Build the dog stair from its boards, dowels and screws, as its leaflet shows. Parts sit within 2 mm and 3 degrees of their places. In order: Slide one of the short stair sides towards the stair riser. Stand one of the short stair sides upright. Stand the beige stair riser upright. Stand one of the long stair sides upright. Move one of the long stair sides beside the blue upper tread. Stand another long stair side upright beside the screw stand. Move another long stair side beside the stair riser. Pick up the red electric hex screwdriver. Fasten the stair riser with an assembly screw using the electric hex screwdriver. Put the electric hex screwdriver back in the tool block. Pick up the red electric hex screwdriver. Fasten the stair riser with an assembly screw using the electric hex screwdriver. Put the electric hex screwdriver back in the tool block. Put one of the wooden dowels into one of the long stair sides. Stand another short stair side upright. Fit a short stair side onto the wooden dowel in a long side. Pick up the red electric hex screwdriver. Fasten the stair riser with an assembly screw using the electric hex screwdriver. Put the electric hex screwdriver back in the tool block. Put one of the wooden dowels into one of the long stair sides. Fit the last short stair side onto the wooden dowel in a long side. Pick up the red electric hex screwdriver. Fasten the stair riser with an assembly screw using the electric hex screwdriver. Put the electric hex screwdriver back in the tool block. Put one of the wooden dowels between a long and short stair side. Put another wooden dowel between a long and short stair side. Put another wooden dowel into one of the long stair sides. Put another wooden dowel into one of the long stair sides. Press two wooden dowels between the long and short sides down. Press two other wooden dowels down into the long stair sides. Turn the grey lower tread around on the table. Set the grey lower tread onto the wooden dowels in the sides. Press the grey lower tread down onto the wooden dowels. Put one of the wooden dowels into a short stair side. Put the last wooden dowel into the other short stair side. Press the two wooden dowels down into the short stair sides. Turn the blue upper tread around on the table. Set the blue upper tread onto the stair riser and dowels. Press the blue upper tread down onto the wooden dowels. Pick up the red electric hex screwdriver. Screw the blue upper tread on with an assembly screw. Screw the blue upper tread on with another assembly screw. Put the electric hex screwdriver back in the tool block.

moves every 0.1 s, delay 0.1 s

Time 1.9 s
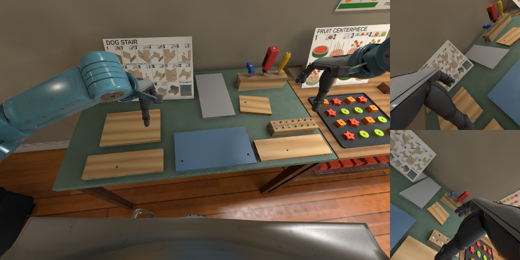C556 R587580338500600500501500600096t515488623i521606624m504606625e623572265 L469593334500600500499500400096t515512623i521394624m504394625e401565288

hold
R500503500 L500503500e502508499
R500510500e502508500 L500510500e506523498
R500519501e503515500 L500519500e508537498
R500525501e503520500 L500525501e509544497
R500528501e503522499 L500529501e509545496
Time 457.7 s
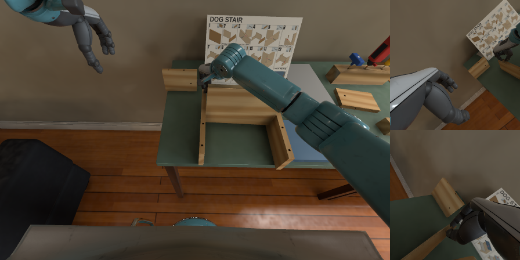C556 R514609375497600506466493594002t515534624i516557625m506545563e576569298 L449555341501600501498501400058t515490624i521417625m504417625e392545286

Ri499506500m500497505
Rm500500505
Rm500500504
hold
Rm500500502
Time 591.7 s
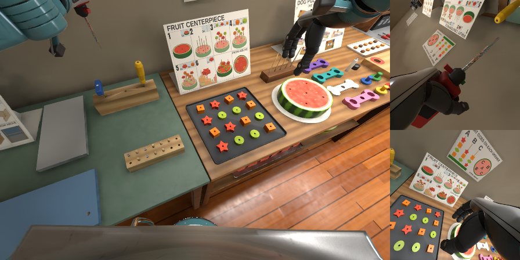C556 R565556339500600498501502600058t516510624i521583625m504583625e618542283 L426528375430500571429499430000t522476626i520462602m505467590e385533279

B507487496
B504492497
hold
hold
hold
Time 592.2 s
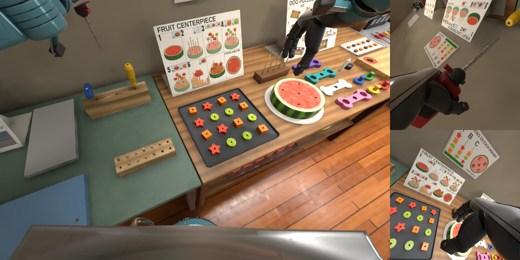C556 R565556339500600498501502600058t516510624i521583625m504583625e620542283 L426528375430500571429499430000t522476626i520462602m505467590e386533280

hold
hold
hold
hold
L494508502500493500500
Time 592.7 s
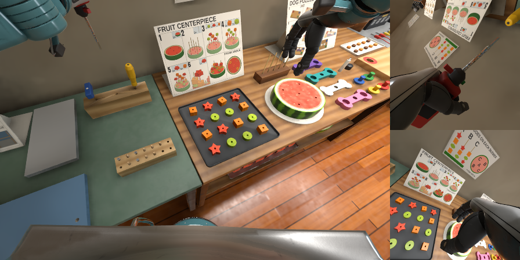C556 R565556339500600498501502600058t516510624i521583625m504583625e620542283 L426528375430500571429499430000t522476626i520462602m505467590e386533280

L488517507499486500500
L484523509499483499500
L482522508500482499500
L484522507500482500500
L484521508500482500500
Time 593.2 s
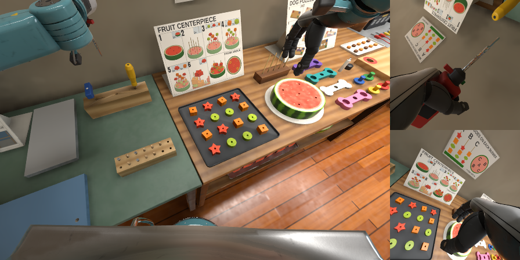C556 R565556339500600498501502600058t516510624i521583625m504583625e620542283 L417538378412500548452499412000t522476626i520462602m505467590e393538287

L484522509499481500500
L482523509499481499500
L482525508500482499500
L484529508500483500500e522511514
L486538506500485500500e522514512
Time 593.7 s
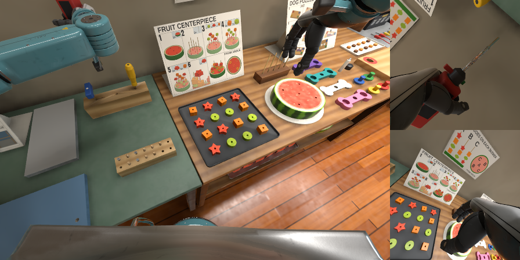C556 R565556339500600498501502600058t516510624i521583625m504583625e620542283 L408550381402501520480499402000t522476626i520462602m505467590e402542294

L489546505500489499500e520519509
L493549502500494499500e515523504
L498547501e511522501
L501542500e509519500
L501535500
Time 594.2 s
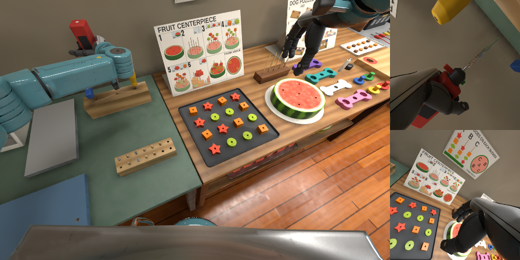C556 R565556339500600498501502600058t516510624i521583625m504583625e620542283 L404573382400500506494499400000t522476626i520462602m505467590e411552298

L500527500
L500520500
L500511499
hold
L500499500
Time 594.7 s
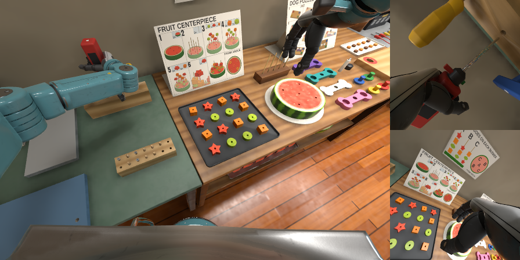C556 R565556339500600498501502600058t516510624i521583625m504583625e620542283 L404585382400500506494499400000t522476626i520462602m505467590e414559298

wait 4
L500498500
hold
hold
hold
L500502500
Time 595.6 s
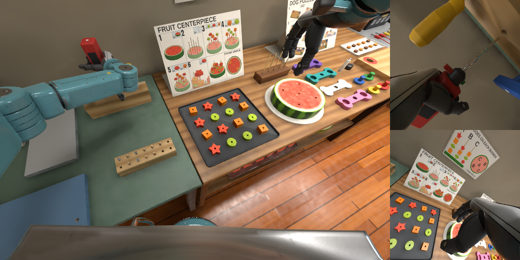C556 R565556339500600498501502600058t516510624i521583625m504583625e620542283 L404584382400500507493499400000t522476626i520462602m505467590e414558298

L500505500
L500506500
L500505500
hold
hold
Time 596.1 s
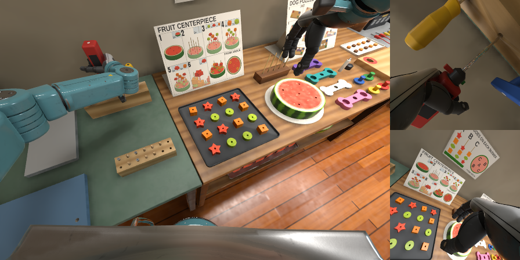C556 R565556339500600498501502600058t516510624i521583625m504583625e620542283 L404587383400500507493499400000t522476626i520462602m505467590e415559298

hold
L500501500
L500503500
L501505500
L501506500
L500505500
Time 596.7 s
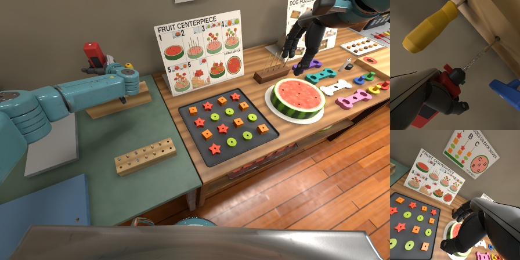C556 R565556339500600498501502600058t516510624i521583625m504583625e620542283 L404588383400501507493499400000t522476626i520462602m505467590e416560298

L500505500
L500505499
L500506499
L500505500
L500505500
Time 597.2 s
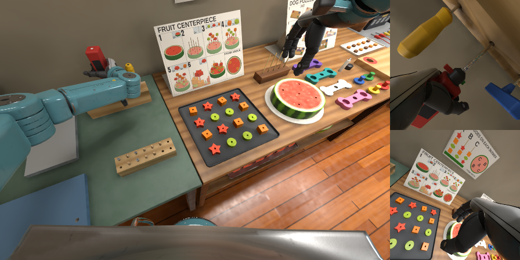C556 R565556339500600498501502600058t516510624i521583625m504583625e620542283 L404592382400500506494499400000t522476626i520462602m505467590e417562297

L500505500
L500505500
L500505500
L501505500
L501504500
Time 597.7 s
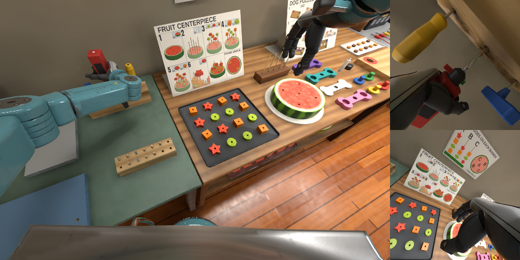C556 R565556339500600498501502600058t516510624i521583625m504583625e620542283 L404594383400500507493499400000t522476626i520462602m505467590e418563297

hold
hold
L500500499
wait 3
L500505500
L500512500
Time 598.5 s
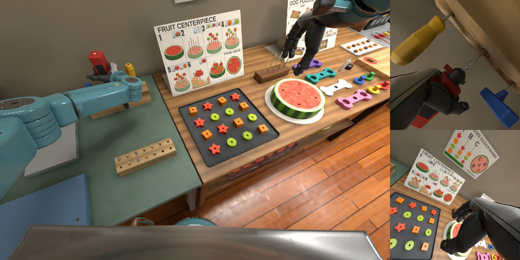C556 R565556339500600498501502600058t516510624i521583625m504583625e620542283 L404595383400500506494500400000t522476626i520462602m505467590e419564297

L500515500
L501514500
L500512499
L500510499
L501506500
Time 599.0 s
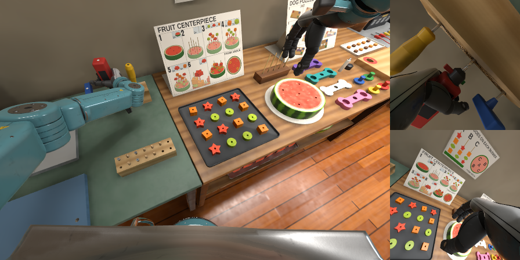C556 R565556339500600498501502600058t516510624i521583625m504583625e620542283 L404602382400500506494500400000t522476626i520462602m505467590e423568297

hold
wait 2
L500501500t501491499i500503497m500504492
Lt501500500i500501500m500501500
Lt500501500i500499500m500499500
Lt500501500i500499500
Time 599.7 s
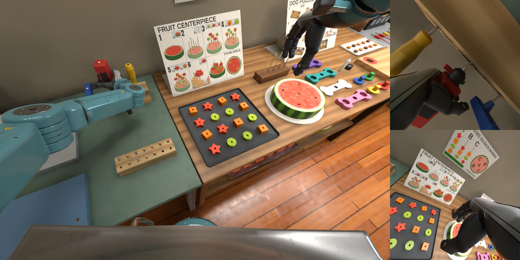C556 R565556340500600498501502600058t516510624i521583625m504583625e620542283 L404604383400501506494500400000t521477626i520461602m505466592e424568297

Lt500500499i500499500m500499499
Lt500501499i500498502m500498501
Lt497505499i502481515m500479520
Lt496511499i502459520m499457529
L503500500t496512498i499450515m499456525
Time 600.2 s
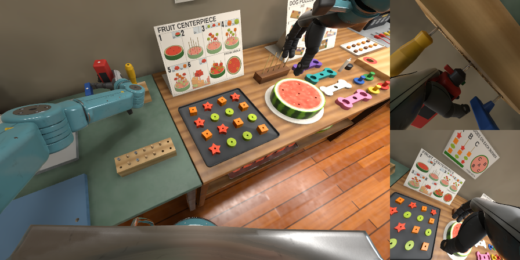C556 R565556339500600498501502600058t516510624i521583625m504583625e620542283 L404604383400501506494500400010t521482625i522454609m505460599e424568297

L506499500t495510498i496455504m499473512
L506495500t497502500i497486501
L503492500t498498501i499508501m500498502
L500491500t500496501i501516501m500499501
L500491500e496493502
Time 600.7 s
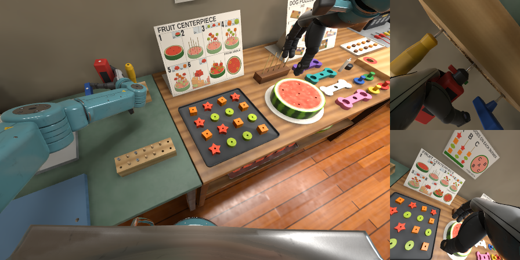C556 R565556339500600498501502600058t516510624i521583625m504583625e620542283 L406602383400501507493499400066t515493624i520406625m504418625e423568297

L500494500m500499500e497494502
hold
hold
hold
L500487500
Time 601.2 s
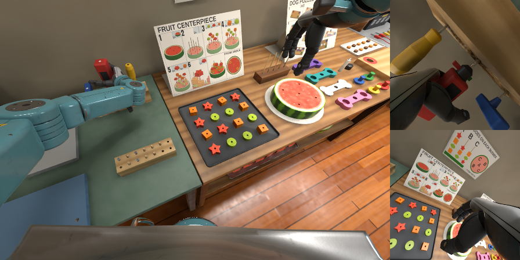C556 R565556339500600498501502600058t516510624i521583625m504583625e620542283 L406600382400501507493499400058t515490625i521416625m504417625e422566298

L500473500
L499462500
L500458500
L500457500
L500460500e489479502
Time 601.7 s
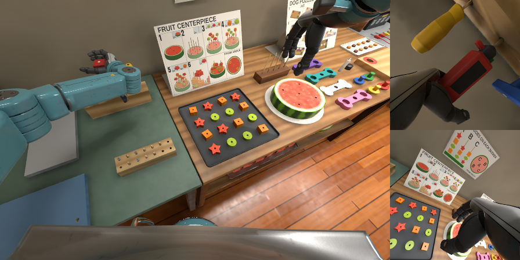C556 R565556339500600498501502600058t516510624i521583625m504583625e620542283 L406584383400501507493499400058t515490625i521416625m504417625e416560298

L500467500
L500476500500500501500
L499487500
L500495500
hold
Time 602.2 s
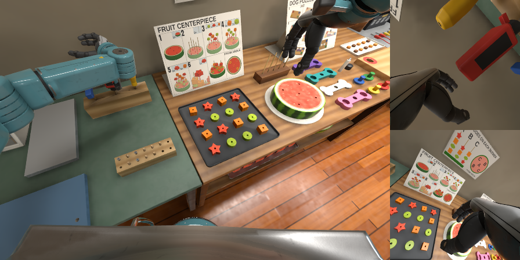C556 R565556339500600498501502600058t516510624i521583625m504583625e620542283 L406571383400500507493499400058t515490625i521416625m504417625e412552298

hold
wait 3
L499501500
hold
hold
hold
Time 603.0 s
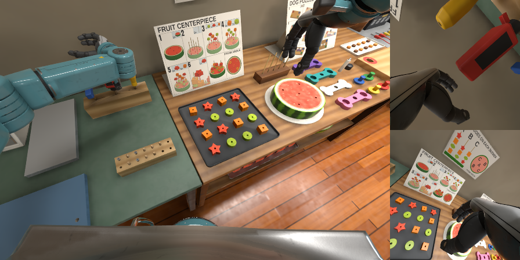C556 R565556339500600498501502600058t516510624i521583625m504583625e620542283 L406571383400500507493499400058t515490625i521416625m504417625e412552298

hold
Rt499497501i499504501m500495499
Rt499491501i497511501m500479490
Rt500483500i496518499m501467472
Rt500482498i495517497m502468458
Rt501487498m501483464
Ri498505499m501494482
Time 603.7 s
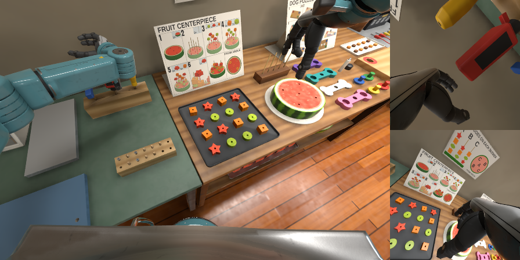C556 R565556339500600498501502600065t515495625i518600625m505550597e620542283 L406571383400500507493499400058t515490625i521416625m504417625e412552298

Rt500497499m501499491
hold
hold
R490505498500496500500t500507502i500498501 L504499497500500492500
R480511496500492500500t500513502i500492502 L507497494499499485500
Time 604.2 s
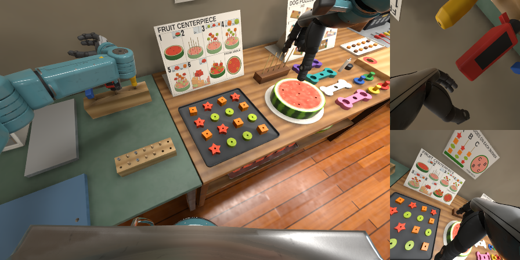C556 R565556339500600498501502600072t515488623i515605624m506544575e620542283 L406571383400500507493499400058t515490625i521416625m504417625e412552298

R472516494500490500500t500516501i500489501 L508495492499499481500
R469517494500489500500t500512500i500488501 L508495491499499481500
R465519493500487500500t500509500i500489500 L508496491500499481500
R463520493500486501500t500511500i500489500 L508496492500500481500
R462521493500485501500t500514500i500489500 L507496492499499481500
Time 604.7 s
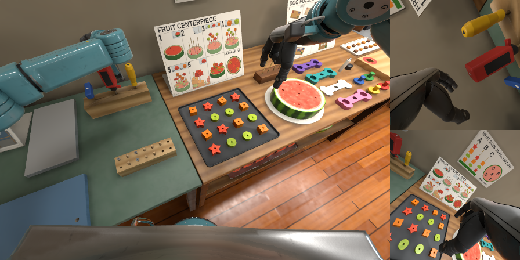C556 R551563337501600498483502599046t516506625i516590626m506544575e615546287 L410570379405531506494500400058t515490625i521416625m504417625e408550297

R462521493501485500500i500489500 L506496491499499482500e491494496
R462522493501485500500t500509500i500489500 L507497491499499482500
R461522492500485501500t500509500i500488500 L506496491499499481500
R461521492500486501500t500509500i500489500 L507496492499499481500
R462521492500486501500t500502499i500495499m500500499 L506497492499499481500
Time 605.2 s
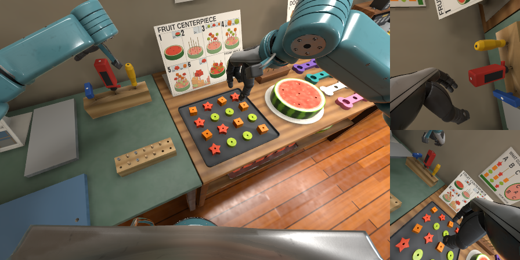C556 R531574333501600499457502590022t515522625i516573626m506544575e606553292 L414570374421561504496501400058t515490625i521416625m504417625e404548294

R462521493500485500500t500500499i500497500e480510508 L506497492499500481500
R462521493500485500500t500501500i500498500e479509508 L506497491500500481500
R461521493501485501500t500507499i500493499m500499499e477510507 L506497491500499481500
R461522492501485501500t500500501i500499500m500499500 L507497490499499481500
R462521492500486501500t500501500i500499500 L508497490499499481500
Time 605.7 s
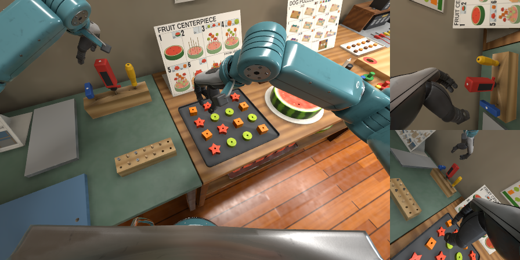C556 R511586329501600499435501576012t516527624i516565625m506544574e595559297 L419569369446584503497501400058t515490625i521416625m504417625e399549291

R462521492500486500500i499502500m500500501 L509498489499500481500
R462521493501485500500 L509498488499499481500
R461521493501485501500 L510498486499499481500
R462521492500486501500i500501500 L513497483499499481500
R463522492500486501500 L517497480499500482500
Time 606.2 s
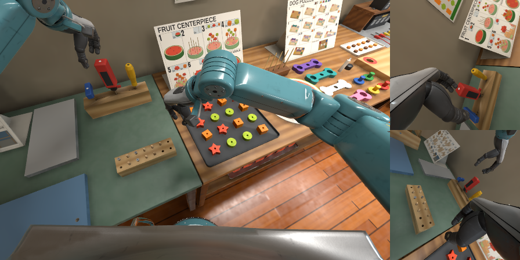C556 R489598324501600500416501554011t516528624i515565625m506543574e577566300 L426568362480598501499501400058t515490625i521416625m504417625e393552285

R467523493500487501500 L524496473499500485500e490503489
R471524494500489501500 L530496468499500489500
R478523496501492501500 L531496467
R485524497501494500500 L529497471
R492523499 L524497476
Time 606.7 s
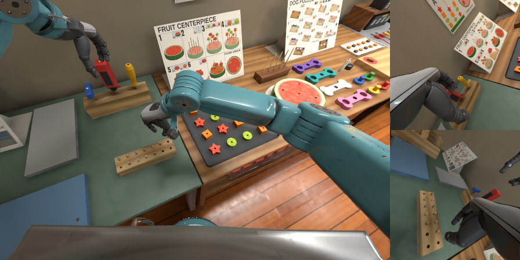C556 R474609321500600500407500538011t516528624i515565625m506543575e567570299 L438566349500600501499501400058t515490625i521416625m504417625e390553282

R497520500 L518498482
R500512500 L510499490
hold
hold
L500500500
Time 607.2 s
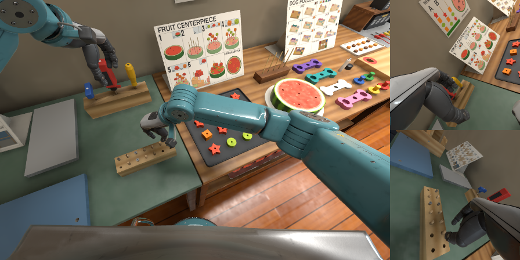C556 R472617321500600500406500535011t516528624i515565625m506543575e565573297 L446565341500600500499500400058t515490625i521416625m504417625e392554283

hold
R500503500
R500509500
R500514500
R500516500
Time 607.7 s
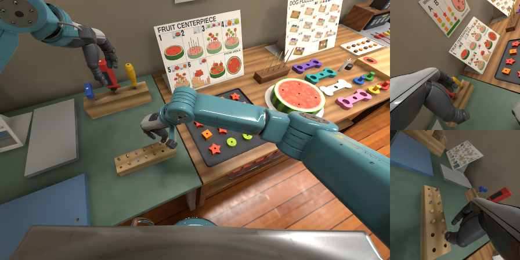C556 R472619321500600500406500535011t516528624i515565625m506543575e565574297 L446565341500600500499500400058t515490625i521416625m504417625e392554283

R500515500
R500513500
R500510500
hold
hold
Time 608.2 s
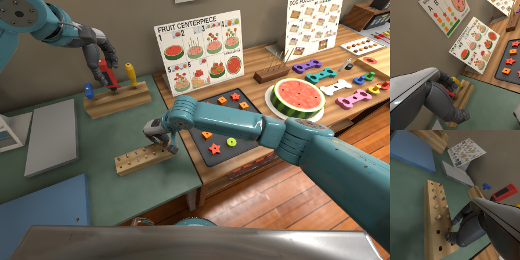C556 R472626321500600500406500535011t516528624i515565625m506543575e565577295 L446565341500600500499500400058t515490625i521416625m504417625e392554283

hold
Rt500504500i500496500
hold
Rt499504500
Rt499504500i500496500
Ri501496500
Rt500504500i500496500
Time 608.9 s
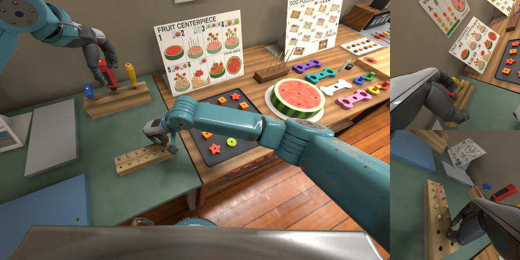C556 R472626321500600500406500535004t515533624i515561625m506543574e565577295 L446565341500600500499500400058t515490625i521416625m504417625e392554283

Rt500504500i500496500
Rt500504500i500496500
Rt500501500i500498500
Rt501504498i501495498m500500499
Rt501509496i501491496m500500497
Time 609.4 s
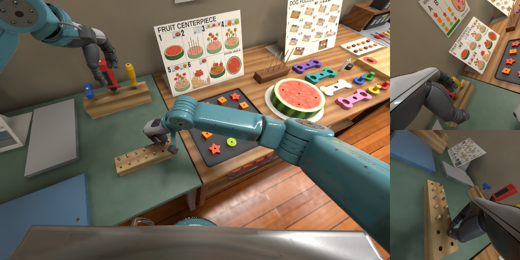C556 R472625321500600500406500535000t515537625i516557626m506543574e565577295 L446565341500600500499500400058t515490625i521416625m504417625e392554283

Rt501513495i502488495
Rt501512496i502489496m500500497
Rm500500497
Rm500500497
Rm500500497
